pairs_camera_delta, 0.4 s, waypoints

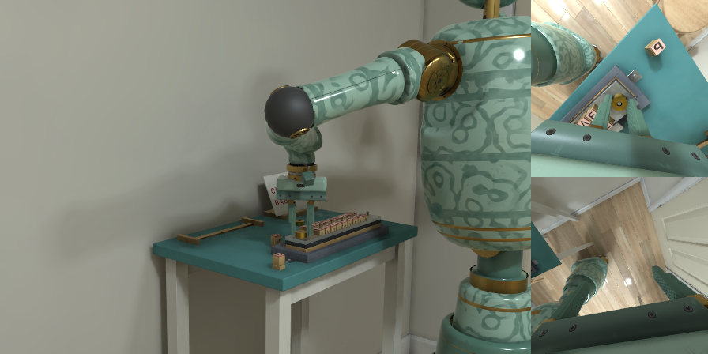R 682 -240 1972, -1 98 17, 78 -10 62, 110. L 82 120 1498, 0 99 17, -99 -2 13, 27. Base. Camera 438, 1 -99 -17

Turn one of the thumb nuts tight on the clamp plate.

R: position x=+0 y=+0 z=+1 | L: position x=+0 y=+0 z=+1 rotation rx=-0.2 ry=+56.3 rz=+9.6 grip=-27 | base forward=+0 left=+0 turn_left=+0.0
